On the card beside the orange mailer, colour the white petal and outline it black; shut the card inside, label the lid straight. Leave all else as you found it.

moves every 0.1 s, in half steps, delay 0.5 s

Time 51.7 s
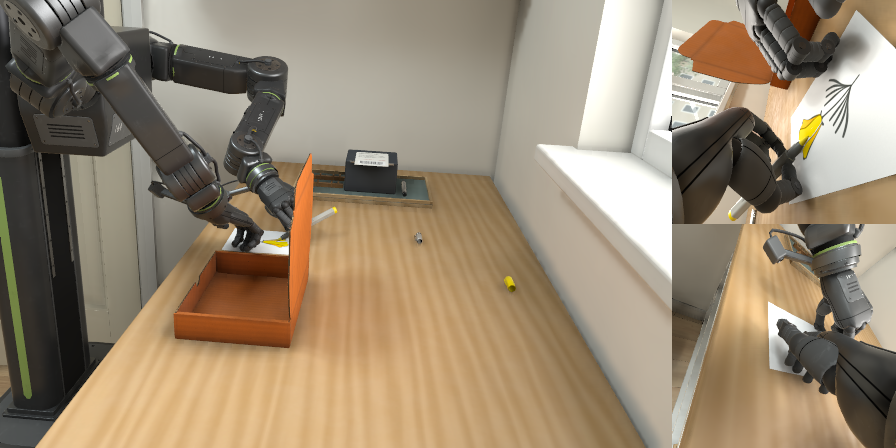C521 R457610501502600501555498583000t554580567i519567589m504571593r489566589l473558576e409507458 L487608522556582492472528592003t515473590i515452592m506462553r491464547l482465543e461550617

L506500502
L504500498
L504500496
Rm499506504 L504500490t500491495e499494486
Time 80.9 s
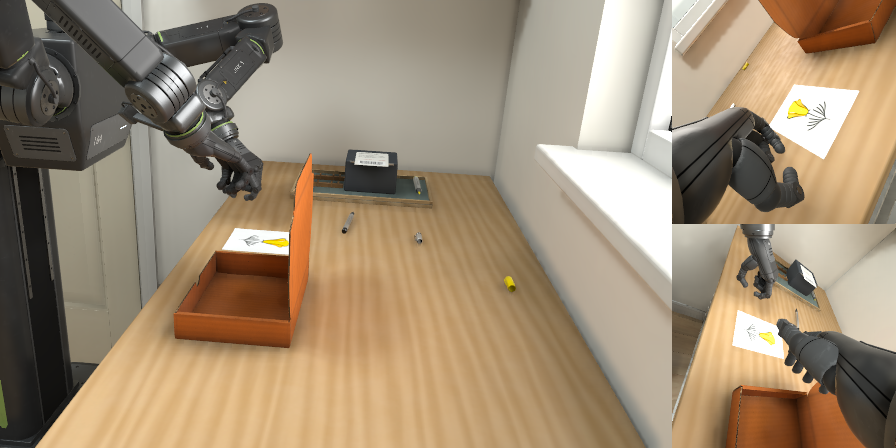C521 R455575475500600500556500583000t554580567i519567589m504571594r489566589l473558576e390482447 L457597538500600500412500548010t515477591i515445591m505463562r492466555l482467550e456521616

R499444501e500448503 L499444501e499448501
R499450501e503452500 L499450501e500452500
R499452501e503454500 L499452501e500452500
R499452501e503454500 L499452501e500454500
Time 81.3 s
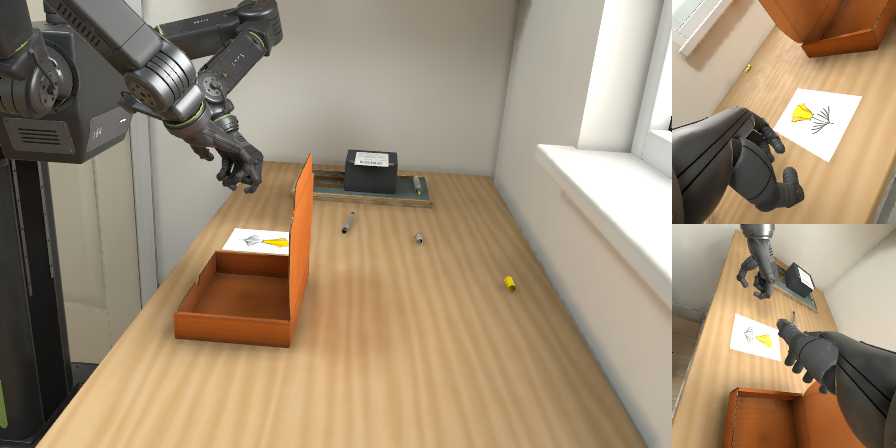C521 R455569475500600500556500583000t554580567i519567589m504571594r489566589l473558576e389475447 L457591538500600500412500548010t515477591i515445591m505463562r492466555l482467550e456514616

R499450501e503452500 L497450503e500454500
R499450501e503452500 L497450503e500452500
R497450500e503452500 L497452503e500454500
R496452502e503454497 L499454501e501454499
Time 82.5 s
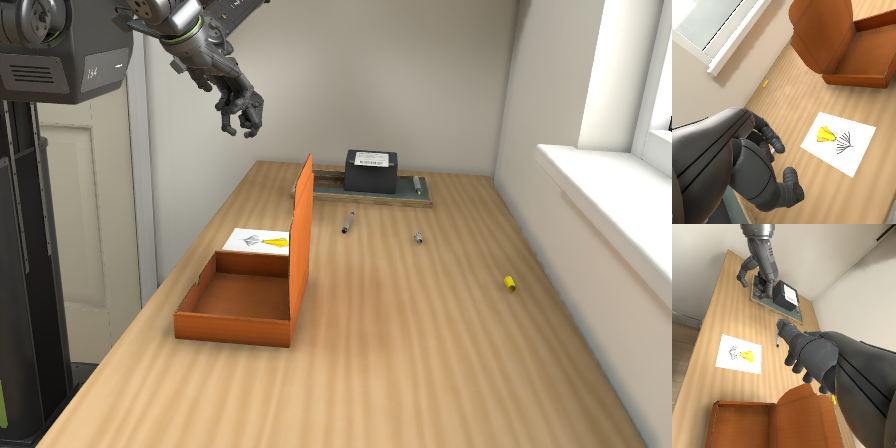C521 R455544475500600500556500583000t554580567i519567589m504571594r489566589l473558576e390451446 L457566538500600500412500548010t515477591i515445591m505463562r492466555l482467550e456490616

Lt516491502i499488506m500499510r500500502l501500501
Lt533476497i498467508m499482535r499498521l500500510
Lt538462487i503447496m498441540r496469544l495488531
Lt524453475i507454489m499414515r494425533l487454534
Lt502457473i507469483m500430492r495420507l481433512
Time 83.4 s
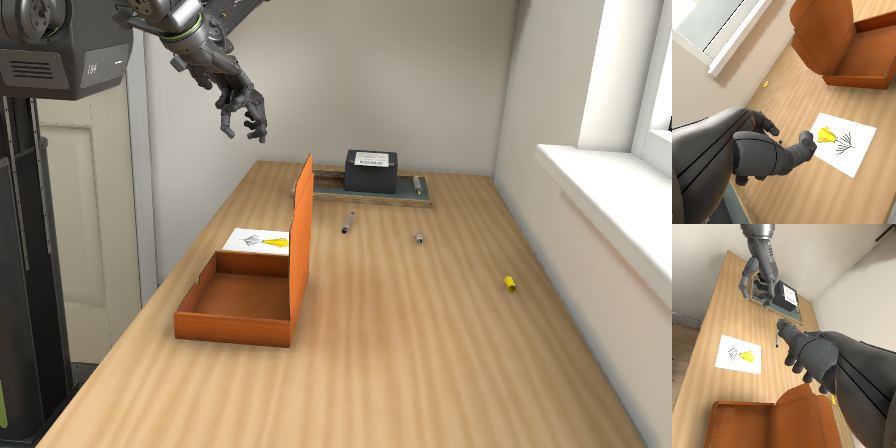C521 R456544475500600500556500583000t554580567i519567589m504571594r489566589l473558576e390451447 L457566538500600500412500548027t557441581i516394593m503410607r488437600l478455581e456490616

Lt503504504i498540507m500541507r502532509l504517507
Li498537497m501544498r502542503l506533506
Lt504503501i499521495m501528494r502533496l506536498
Lm500511496r501519493
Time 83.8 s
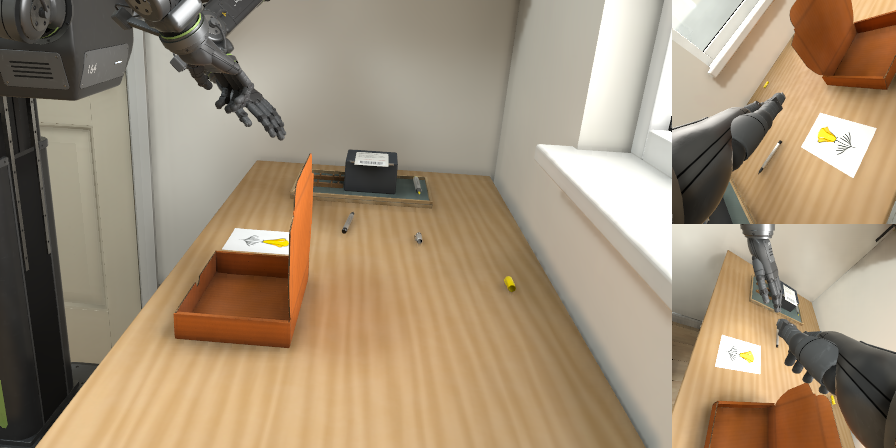C521 R456544475500600500556500583000t554580567i519567589m504571594r489566589l473558576e390451447 L457566538500600500412500548020t549414562i522384585m503377592r486384587l466402576e456490616

Lt502502501i500503498m500504498
hold
Rt501499501i500501501 Lr500501499
Rt509487509i499504507m500494498r500498499
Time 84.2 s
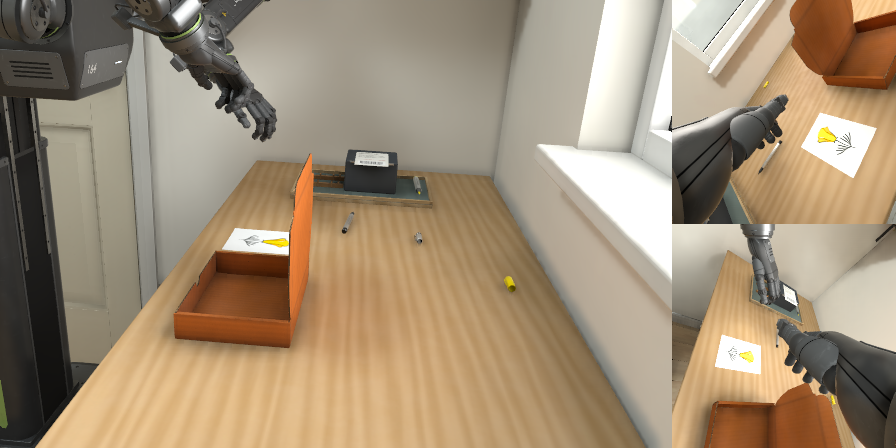C521 R456544475500600500556500583000t554580567i519567589m504571594r489566589l473558576e390451447 L457566538500600500412500548000t552417566i519429590m504425595r488426593l472433582e456490616

Rt508461525i497512514m500482492r501488495l501495498
Rt488436535i495518513m501472481r502474483l504484492
Rt453424528i494513508m501473476r502473472l507478481
Rt456445513m501485481r502482476l506481478
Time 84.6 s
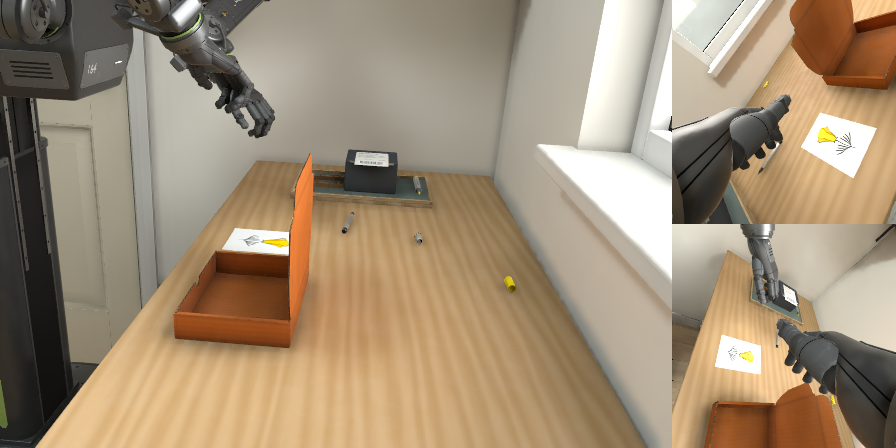C521 R456544475500600500556500583000t554580567i519567589m504571594r489566589l473558576e390451447 L457566538500600500412500548000t554419567i519432588m504429594r489434589l474442577e456490616

Rt467469501i498503500r501493486
Rm500498494r500499494l504498492
Rt493495499m501499496r500499496l502500496
R495496503t497504500i500495501l501500498 L497508500
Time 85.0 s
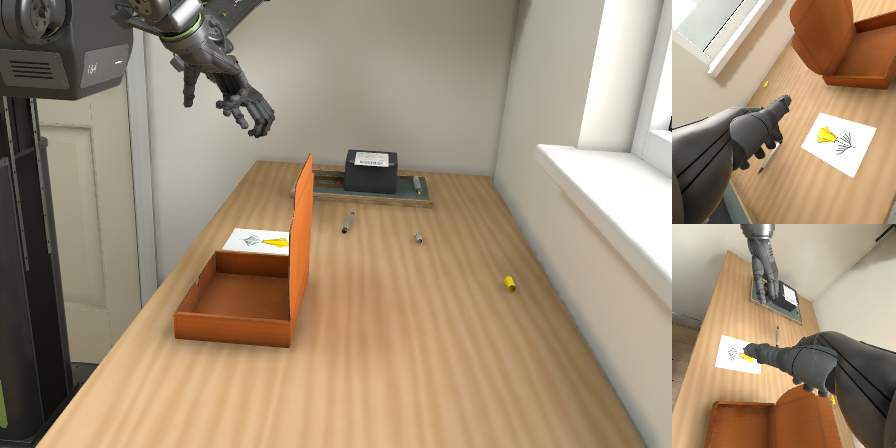C521 R456544475500600500556500583032t547521603i515587604m504543576r490541572l476542568e390451447 L457566538500600500412500548000t554419567i519432588m504429593r489434589l474442577e456490616

R485488502t499509499i500490497e481500497 L497534495
R476480503t500512494i500488491e468500493 L496568489
R470476503t500509494i500491489e460500491 L498598485
R470476503t499505495i500491489e460500494 L496616480
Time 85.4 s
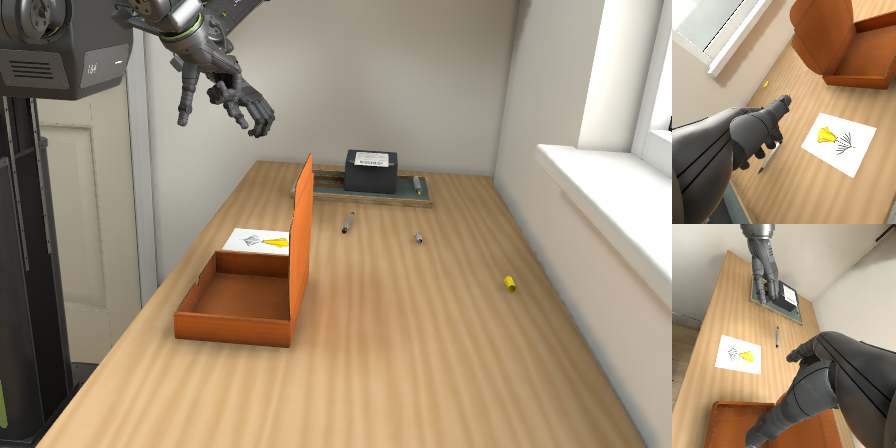C521 R456544475500600500556500583059t514490604i513588604m505537564r491535557l482533551e390451447 L457566538500600500412500548000t554419567i519432588m504429593r489434589l474442577e456490616

R472478505t501498492i501490494e460502494 L496624480499500499500
R472478505i501490497e460504494 L496622480
R471476506t499500489i501491499e458506493 L498608485e499602477
R469476505t501507493e459506495 L496590489e493596493
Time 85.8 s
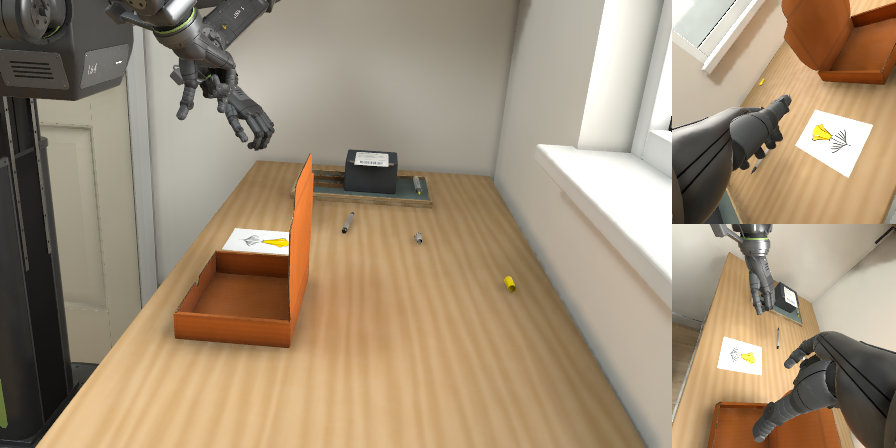C521 R452541475501600500556499583035t511507603i513573598m506537563r491534556l482533550e385450446 L457576536500600501412499548000t554419567i519432588m504429593r489434589l474442577e459498612

R470478503t501511496i501495500e460504497 L497570495
R475480504t501511498i501495500e469502499 L497552500
Rt501509499 L499532501
Rt500504500i500499500 L500520503
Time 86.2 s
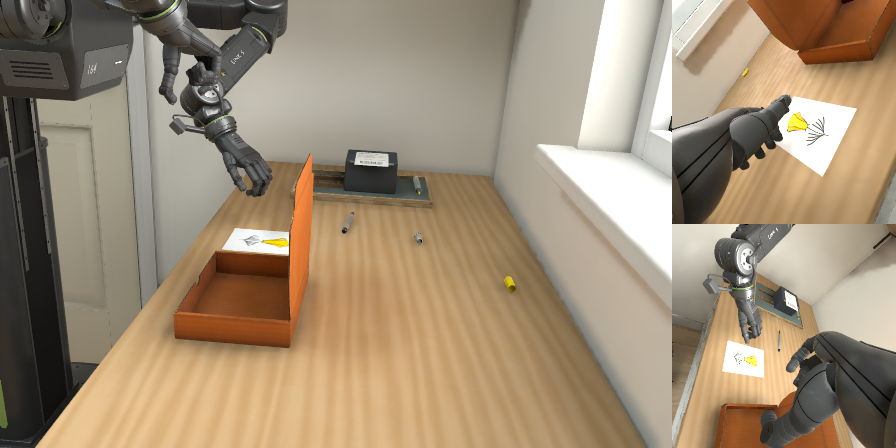C521 R447537476501600500556499583030t513507595i514561592m506537563r491534556l482533550e376451445 L457598533500600501412499548000t554419567i519432588m504429593r489434589l474442577e460516605

Rt500499499i501496498m500500498r500500498l500500499 L499516501e495522506
Rt500499500i499500500m499500500r501500500l501500500 L500512503e494524510
Rt501503500
R496498502i499501501l500500501 L497504503
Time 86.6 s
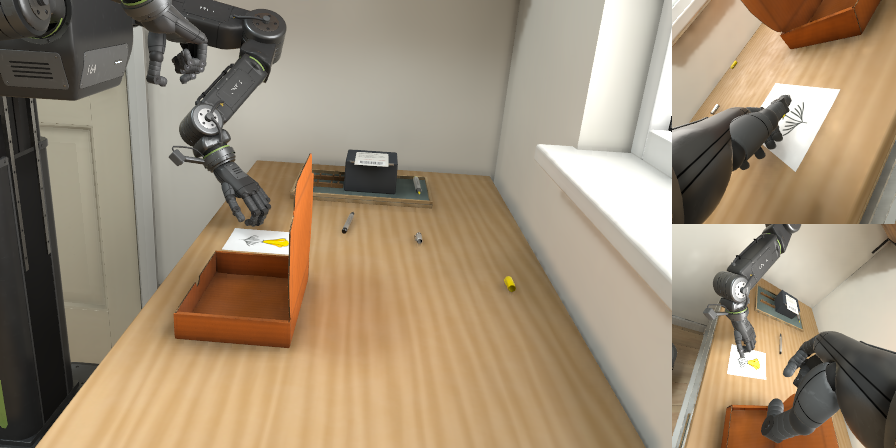C521 R443534476501600500556499583015t514519591i515555592m506537563r491534556l482533550e370451444 L457609532500600500412500548000t554419567i519432588m504429593r489434589l474442577e459526604

hold
Rt500502499i501497499m500500499r499500499l500500499
Rt500501500i500500499m501500500r499500500l501500500 Lm499499502
R500498503t500501500i500501500
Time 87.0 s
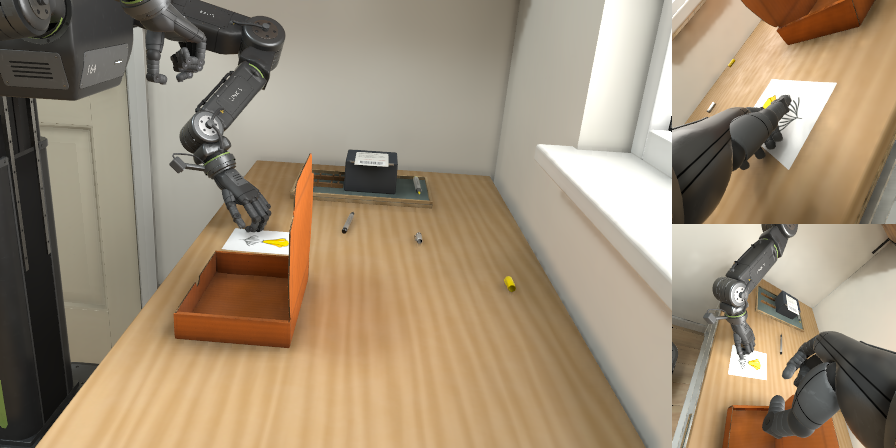C521 R443534476500600500556500583013t514520591i515554591m505537562r492534556l482533550e370452444 L457611532500600500412500548000t554419567i519432588m504430592r489434589l474442577e458529605

R504496501504504496500
R515490495511510488500 Lm500499503
R529480488520518480500m499500500
R543472479529524470500e466552454
R555466471537532464500
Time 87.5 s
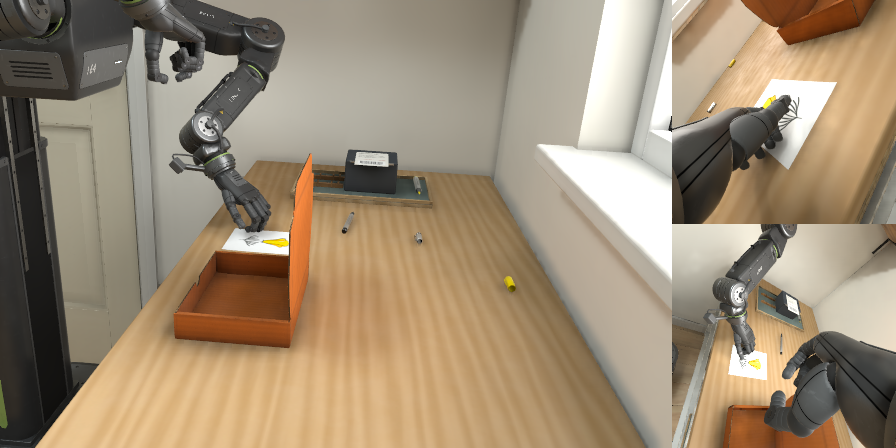C521 R443534476500600500556500583009t515524591i515554591m506537562r491534556l483533550e370452444 L457611532501600500412501548000t554419567i519432588m504430592r489434589l474442577e458530606

R566466462544540459500
R573470457553546459500
R581480457557548463500
R589494466561546471500 Lm499498503
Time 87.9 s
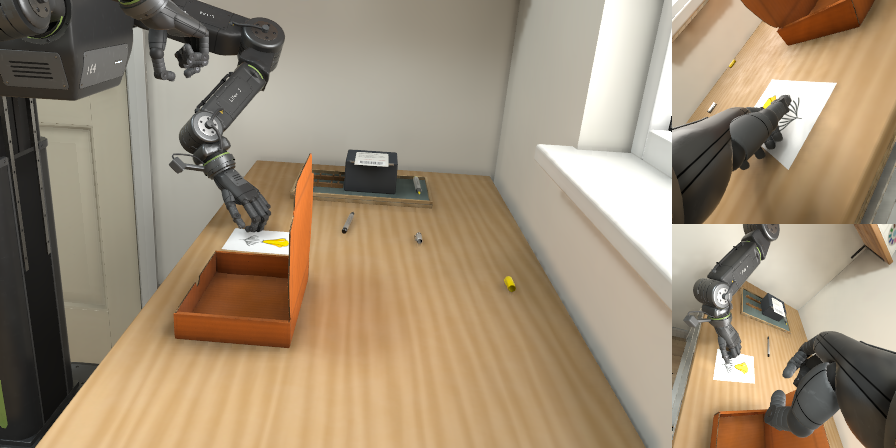C521 R448531474512599511562484577009t515524591i515555592m505537562r491534556l483533550e366457439 L457611532501600500412501548000t554419567i519432588m504430593r489434589l474442577e458530606

R598514488558542482500
R606532522553532494500
R612546564546522506500 Lm500498503
R608554607532508518500
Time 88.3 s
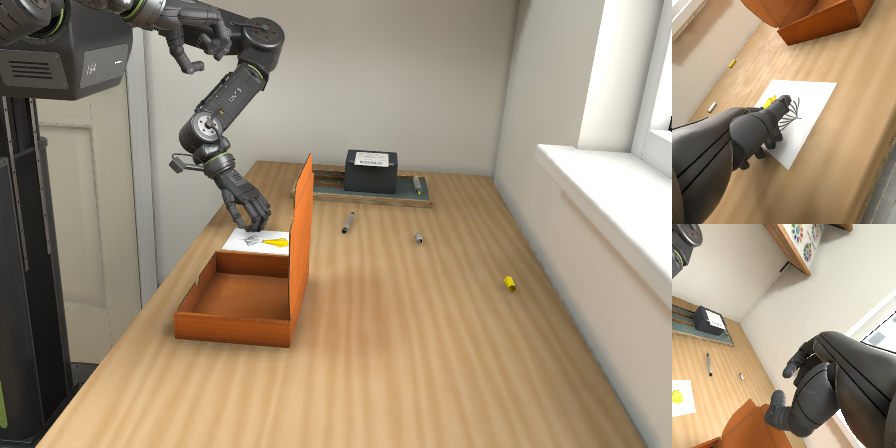C521 R462525467541585533571447547009t515524591i515555592m505537562r491534556l483533550e360478426 L457611532501600500412501548000t554419567i519432588m504430593r489434589l474442577e458530606

R598556646517496529500e665588513
R580550678498482533500e679544533 Lm500498503
R554548689479472535500e680500553
R527546684462468533500e667464565
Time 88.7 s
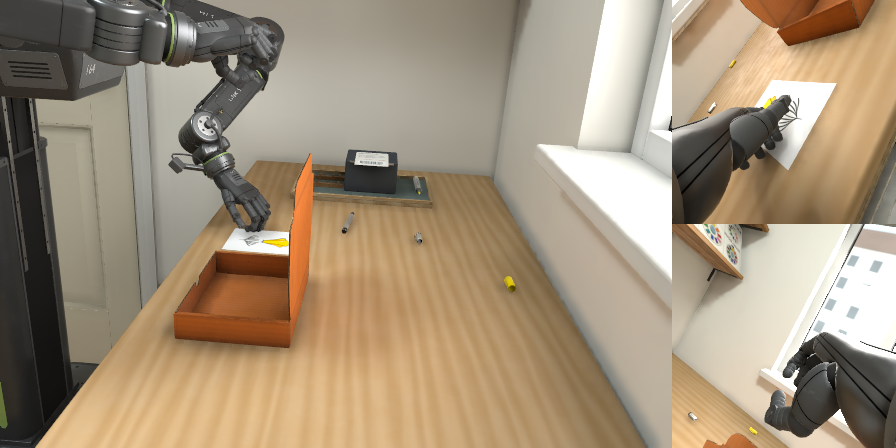C521 R481529469554568550574433510009t515524591i515555592m505537562r491534556l483533550e373505417 L457611532501600500412501548000t554419567i519432588m503430593r489434589l474442577e458530606

R504544661449466530500e648440577 Lm500497503e500502500
R488540631443466525500e626422584
R480536598440470519500e598416582
R480528565441476515500e574416576
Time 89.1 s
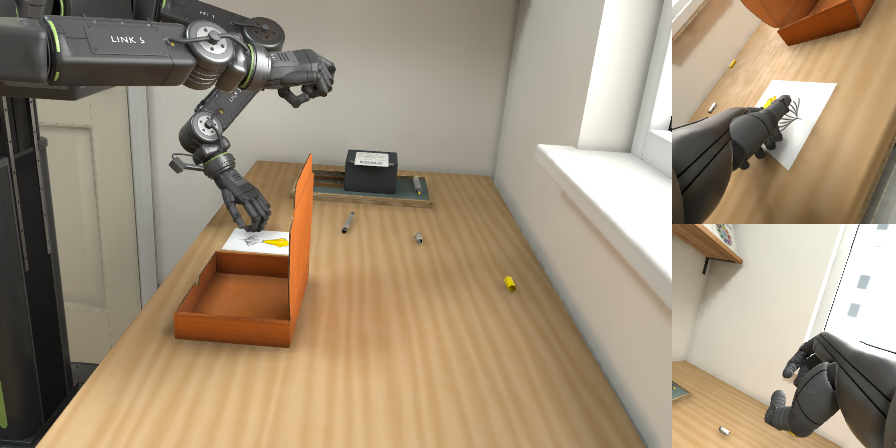C521 R496539498536574556584448514009t515524591i515555592m505537562r491534556l483533550e404517422 L457611532501600500412501548000t554419567i519432588m504430593r489434589l474442577e458530606

R482522538447482512500e555424570
R484514521455486508500e537436557
R489508509468490506500e524454542
R493504505482494503500e513474525
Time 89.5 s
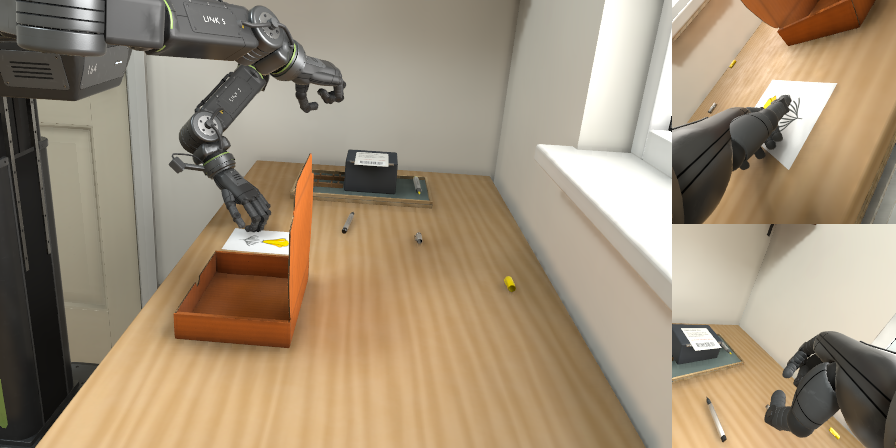C521 R495548523512593534585472545009t515524591i515555592m505537562r491534556l483533550e427504436 L457611532501600500412501548000t554419567i519432588m504430593r489434589l474442577e458530606

hold
hold
hold
R508522512500512500500
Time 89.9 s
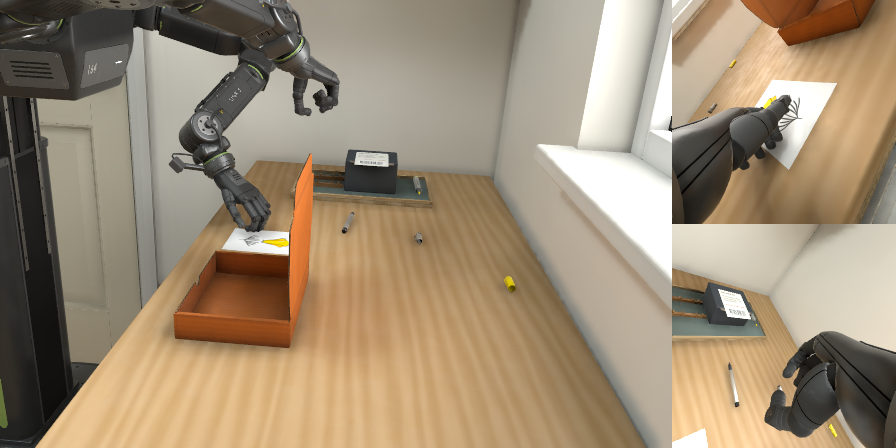C521 R492552527505600506581492558009t515524591i515555592m505537562r491534556l483533550e435493446 L457611532501600500412501548000t554419567i519432588m504429593r489434589l474442577e458530605

R519546527500524500500 Lm500497502
R529574542500536500500
R537590552500544500500
R540600557499548499500e558568589
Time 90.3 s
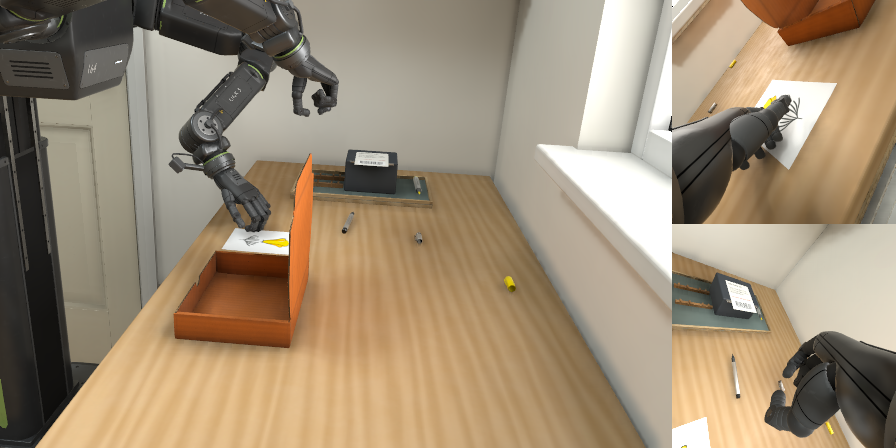C521 R492552527504600503580495559009t515524591i515555592m505537562r491534556l483533550e436491448 L457611532501600500412501548000t554419567i519432588m504429593r489434589l474442577e458530606

R542604558500550497500e553570600
R542604558500550497500 Lm499497503
R542604558500552497500
R542602558500552497500
